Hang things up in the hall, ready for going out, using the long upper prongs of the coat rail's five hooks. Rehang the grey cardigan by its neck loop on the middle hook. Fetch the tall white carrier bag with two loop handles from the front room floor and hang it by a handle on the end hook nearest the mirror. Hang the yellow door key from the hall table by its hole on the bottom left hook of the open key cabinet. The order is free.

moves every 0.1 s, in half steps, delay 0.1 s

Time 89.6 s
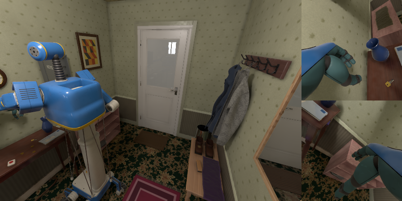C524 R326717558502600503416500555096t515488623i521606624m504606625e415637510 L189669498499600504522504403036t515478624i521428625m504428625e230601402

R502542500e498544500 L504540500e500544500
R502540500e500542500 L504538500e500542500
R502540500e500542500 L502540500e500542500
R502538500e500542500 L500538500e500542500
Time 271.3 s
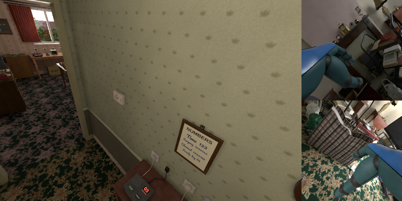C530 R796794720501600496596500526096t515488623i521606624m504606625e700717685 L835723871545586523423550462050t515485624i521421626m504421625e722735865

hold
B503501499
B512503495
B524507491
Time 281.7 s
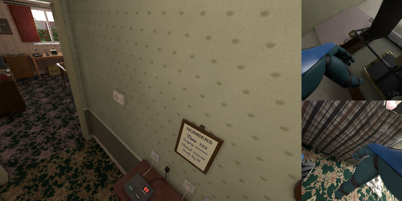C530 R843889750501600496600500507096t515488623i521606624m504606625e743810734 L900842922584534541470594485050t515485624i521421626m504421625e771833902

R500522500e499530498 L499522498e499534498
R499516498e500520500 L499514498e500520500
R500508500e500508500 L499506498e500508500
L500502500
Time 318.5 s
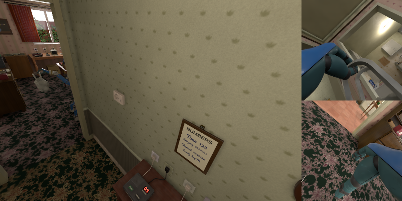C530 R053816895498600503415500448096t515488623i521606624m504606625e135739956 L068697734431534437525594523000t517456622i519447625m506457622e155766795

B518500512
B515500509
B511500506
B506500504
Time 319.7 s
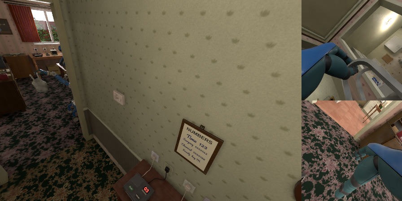C530 R046816884498600503417500444096t515488623i521606624m504606625e125739949 L067696724434534434524594525000t517456622i520448625m506457622e152766789

Lm499504498 B512500508
B517500511
Lt506477489 B521500514
B524500517
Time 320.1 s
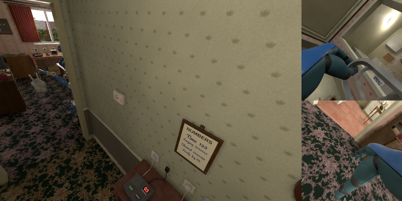C530 R043816880497600503418500442096t515488623i521606624m504606625e120739945 L068696720435534432523594525000t516455622i520448625m504457622e150766786

B528500520
B532500522
Lt507477488i500517492 B536501525
B540501528
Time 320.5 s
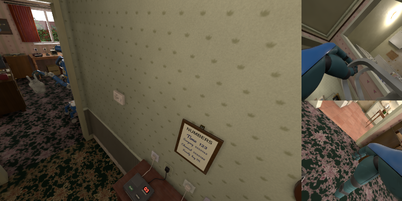C530 R034816866497600503422500438096t515488623i521606624m504606625e108739936 L068696708439534429522594526000t516455622i520447625m504458622e147766779

B544501531
B547501533
B551501535
B553501537
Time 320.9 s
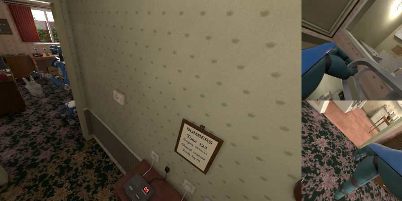C530 R023816844497600503427500431096t515488623i521606624m504606625e090739920 L070696689445534424520594528000t516455622i519447625m504458622e142766767

B557501539
Lt506477488 B560502542
B563502544
B565502545
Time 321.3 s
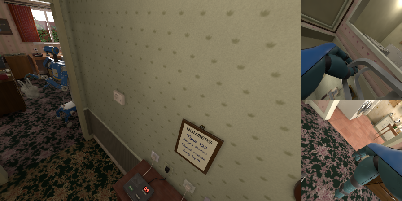C530 R010816814497600502436500424096t515488623i521606624m504606625e069739897 L075696666454534418516594530000t516455622i519447625m504458622e138766751

B567502547
B570503548
B571503549
B573503551
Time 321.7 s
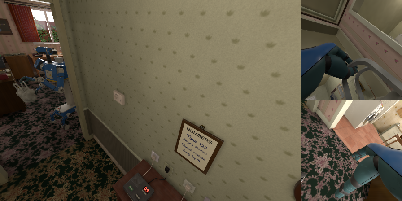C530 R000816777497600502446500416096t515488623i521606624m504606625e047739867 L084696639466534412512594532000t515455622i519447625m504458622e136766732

B575503553
Lm501502499 B576503553
B577503553
B579503555
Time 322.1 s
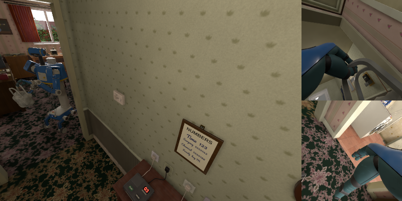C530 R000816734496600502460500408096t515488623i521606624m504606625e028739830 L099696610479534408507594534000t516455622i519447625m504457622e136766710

Lm500503498 B579503555
B578503555
B580503555
B579503555
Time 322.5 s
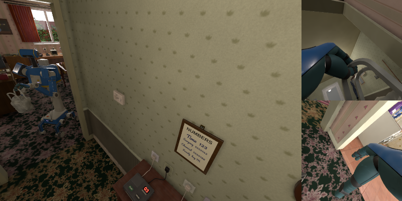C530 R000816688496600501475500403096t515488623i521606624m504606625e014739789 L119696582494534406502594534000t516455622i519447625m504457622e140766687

B578503555
B578504554
B578503554
B577503554
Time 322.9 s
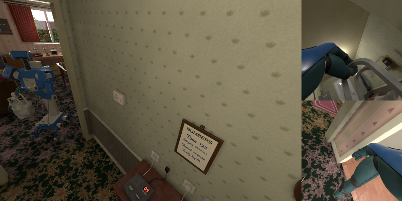C530 R006816643496600500491500400096t515488623i521606624m504606625e007739745 L143696558509534406496594534000t516455622i519447625m504457622e147766665

B575503553
B575503552
B573503550
B570502549
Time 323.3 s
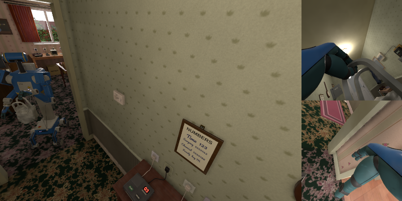C530 R022816602496600500506500400096t515488623i521606624m504606625e006739703 L170696539524534409491594533000t516455622i519447625m504457622e158766645

Lm500502499 B570502549
B566502546
B565503545
Lm501502499 B561502542
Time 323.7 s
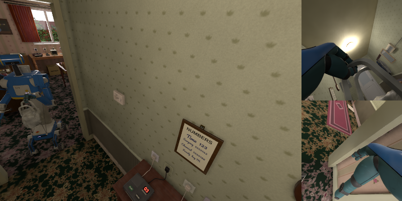C530 R041816566496600499520500402096t515488623i521606624m504606625e012739664 L197696525536534413487594531000t515455622i519447625m504457622e170766628

B559502541
B556501539
B553501537
B549501535
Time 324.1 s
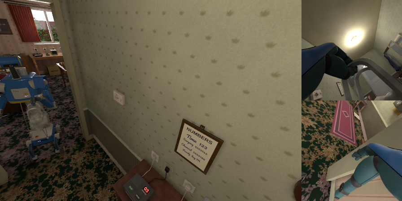C530 R061816539496600499532500405096t515488623i521606624m504606625e021739632 L222696516546534418483594530000t516455622i519447625m505457623e182766615

B546501532
B542501529
B539501527
B534501524
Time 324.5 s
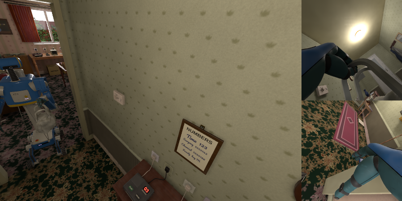C530 R080816519496600498541500409096t515488623i521606624m504606625e030739608 L242696512554534423480594528000t516455622i519447625m505457623e192766606

B531500522
Li500518492 B527500519
B524500516
B519500513
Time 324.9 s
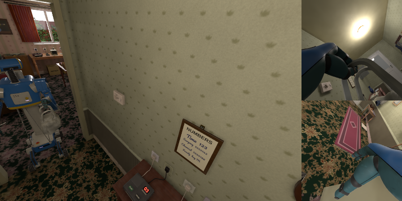C530 R094816506496600498546500411096t515488623i521606624m504606625e038739592 L255697510559534427478594527000t516455622i520447625m505457623e200766601

Li496515493 B514500510
Lm500503498 B510500508
B506500504
Li496516492 B503500502
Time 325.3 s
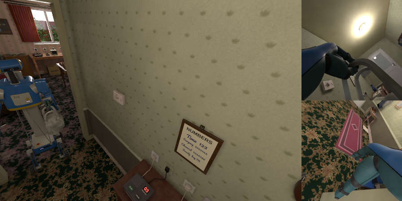C530 R101816500496600498549500413096t515488623i521606624m504606625e043739585 L262697509561534429477594526000t517455622i524448625m505457623e204766598

Lt506478489 B503500500
B505499499
Li499518491m501502499 B509499499
B513499499
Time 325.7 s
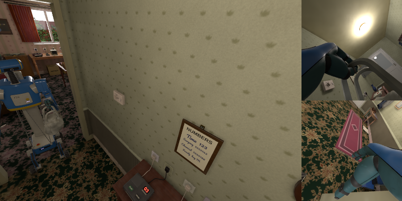C530 R101816499497600498549500413096t515488623i521606624m504606625e044739583 L263696509561534429477594526000t516455622i520447625m504457622e205766597

Lm500502499 B516498498
B519497497
B523497497
B527497497
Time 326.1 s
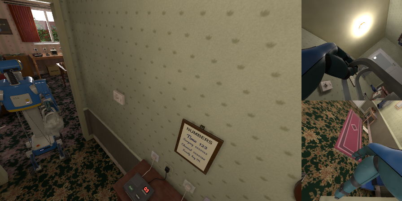C530 R105816494497600498549500413096t515488623i521606624m504606625e047739578 L266696502561534428477594526000t516455622i521448625m504457622e208766592

B530497497
B533497496
B536496496
B540495495
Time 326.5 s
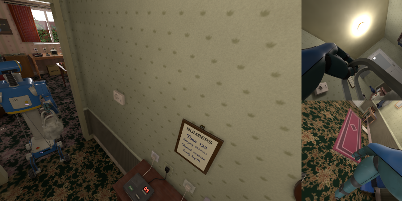C530 R111816484497600498548500412096t515488623i521606624m504606625e054739569 L272696491560534428478594526000t516455622i521448625m504457622e215766581

B542495495
B546495494
B549494494
B551494494
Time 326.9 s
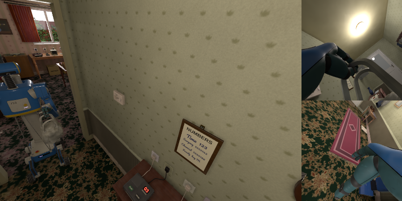C530 R119816470497600498547500412096t515488623i521606624m504606625e063739555 L281696474559534427478594526000t516455622i521448625m504457622e225766565

Li498518491 B554494494
B556493494
B559493493
B562493493
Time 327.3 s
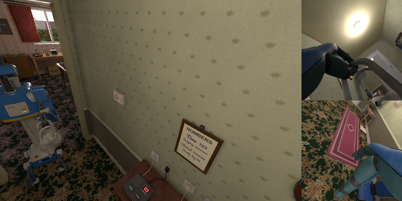C530 R129816451497600498545500411096t515488623i521606624m504606625e075739538 L291696453558534426479594527000t516454622i522448625m504457622e237766544

B564492492
Li497518491 B565492492
Lt507478489 B568492492
B569492492
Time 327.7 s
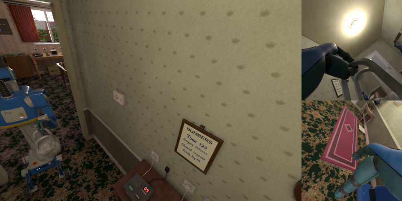C530 R141816429496600498543500410096t515488623i521606624m504606625e089739517 L303696427556534425479594527000t516454622i522448625m504457622e251766520

B571491492
B572491492
B574491491
B575491491
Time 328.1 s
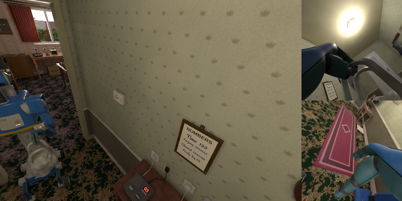C530 R154816404496600498541500409096t515488623i521606624m504606625e103739493 L315696398554534423480594528000t516455622i520448625m504457622e265766492

B576491491
B578491491
B578491491
Lm501501500 B579490491
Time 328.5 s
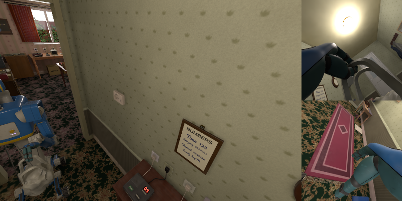C530 R166816377496600498539500408096t515488623i521606624m504606625e119739467 L328696366552534422481594528000t516455622i520448625m504457622e280766462

B582491493
B581490491
Lm500502499 B579490490
B579490490
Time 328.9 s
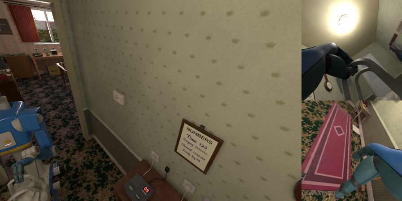C530 R179815348496600498536499407096t515488623i521606624m504606625e133740437 L341696334550534420481594528000t516455622i520447625m505457623e295765428

B579491490
B579491490
B578491491
B577490491
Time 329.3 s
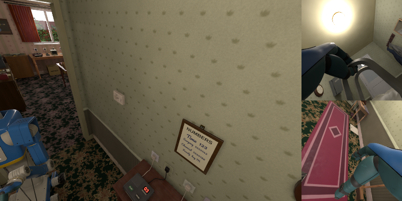C530 R191815319496600498534499406096t515488623i521606624m504606625e147740409 L351695300548534419482594529000t516455622i520448625m505457623e309765395

B577490491
B576490491
B574491491
B574491491
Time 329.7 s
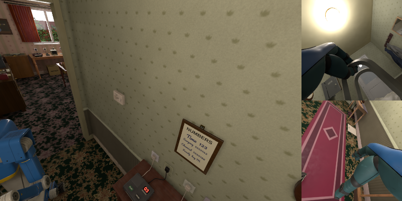C530 R202815290496600498531500405096t515488623i521606624m504606625e160740382 L362696267546534418483594530000t516455622i520448625m505457623e321765364

B573492491
B571492492
B570492492
B568491492
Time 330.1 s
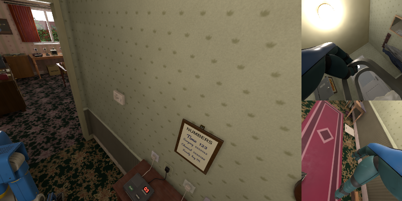C530 R211815263496600499529500404096t515488623i521606624m504606625e172740356 L371696236544534417484594530000t516455622i520448625m505457623e333765334

B566492492
B564493492
B561493493
B558493493
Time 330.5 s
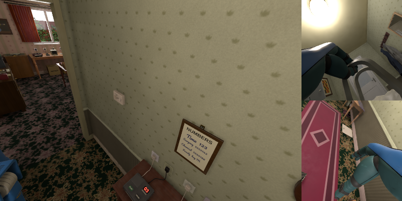C530 R220815237496600499526500404096t515488623i521606624m504606625e181739331 L379696207542534416484594530000t516455622i520448625m505457623e341766305

B555493493
B553493494
B550494494
B547495495
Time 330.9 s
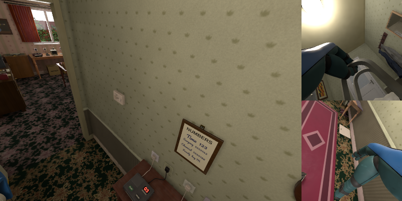C530 R225815216496600499524500403096t515488623i521606624m504606625e189739310 L384696182540534415485594531000t516455622i520448625m505457623e348766281

B544495495
B542495495
B539495495
B536496496
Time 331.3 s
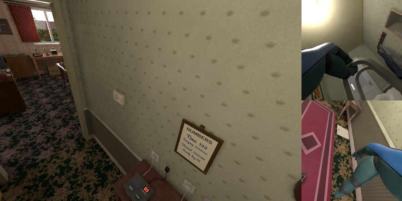C530 R230815198496600499523500403096t515488623i521606624m504606625e195739293 L388696162539534414485594531000t516455622i520448625m505457623e354766262

B533496496
B529497497
B526496495
B523495495
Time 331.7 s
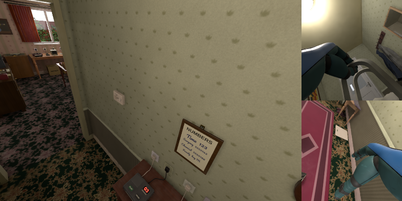C530 R234815186496600499522500403096t515488623i521606624m504606625e200739281 L392696148538534414486594531000t516455622i520448625m505457623e359766248

B520495496
Lt507478489i499519490 B516496498
B512499500
B508501500
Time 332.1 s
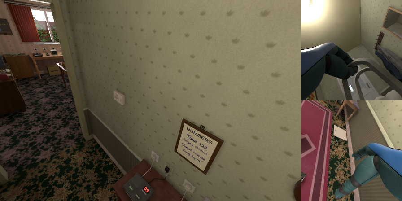C530 R234816178496600499521500402096t515488623i521606624m504606625e203740273 L391695138537534414487594531000t516455622i521448625m505457623e361766239

hold
B501502500
B501503500
B504505498
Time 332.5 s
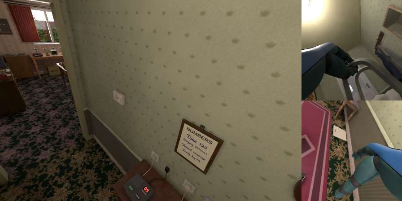C530 R236815176496600499521500402096t515488623i521606624m504606625e205740272 L393696137537534414486594531000t516455622i522448625m505457623e362766238

B506507495
B509510493
B511513492
B514517490
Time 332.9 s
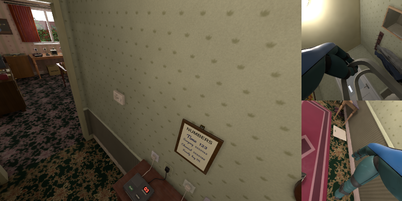C530 R238815176496600499520500402096t515488623i521606624m504606625e208740272 L394696134536534413487594531000t516455622i522448625m505457623e366766236

B516519488
Lt507478489 B518521486
B520524485
B522527483
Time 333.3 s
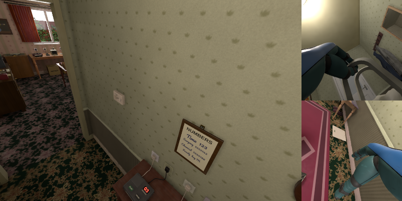C530 R245815174496600499517500401096t515488623i521606624m504606625e219740271 L400696128533534412488594532000t517455622i522448625m505457623e375766230

B525529481
B527531479
Lt508478489 B529533477
B531535476
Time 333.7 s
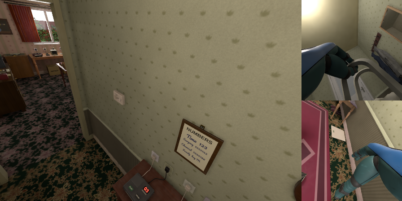C530 R256815172496600499511500401096t515488623i521606624m504606625e234740270 L409696118528534410489594532000t516455622i522448625m505457623e388766221

B534537475
B536539473
B537541472
B539544470
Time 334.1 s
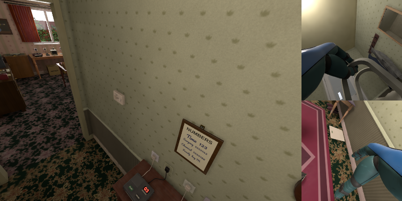C530 R270815168496600499504500400096t515488623i521606624m504606625e255740267 L418696102522534409492594533000t517455622i522448625m505457623e405766206

B540545469
B542547468
Li498519490 B544549467
B545551467
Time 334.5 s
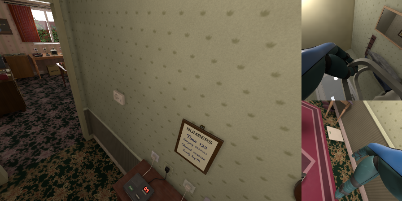C530 R286815161496600500495499400096t515488623i521606624m504606625e280740262 L428695083514534407495594533000t517455622i522448625m505457623e424766188

B545552466
B546553466
B549555465
B549557464
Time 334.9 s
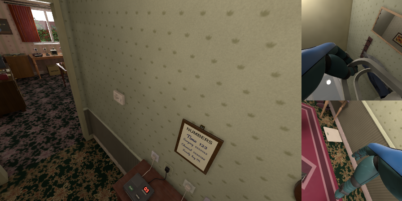C530 R303816153497600500485499401096t515488623i521606624m504606625e309741252 L435694062504533406499594533000t517455622i520447625m505457623e445765164

B549559463
B549560462
B550559462
B552560461
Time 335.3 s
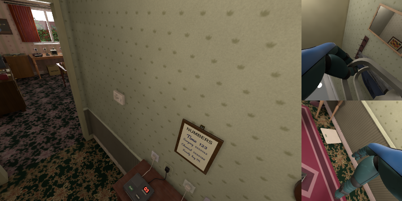C530 R323815140496600501475500403096t515488623i521606624m504606625e339741239 L445696034494534406502594534000t517455622i520448625m505457623e465765137

B553560461
B553560461
B553560461
B553560460
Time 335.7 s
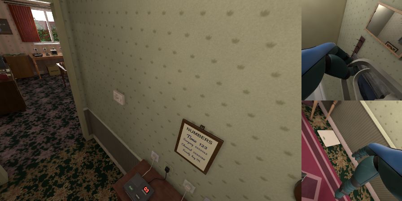C530 R341815125496600501464500407096t515488623i521606624m504606625e368741222 L450696006484534407506594534000t517455622i520448625m505457623e481765107

B553559460
B553559460
B552560461
B551559462
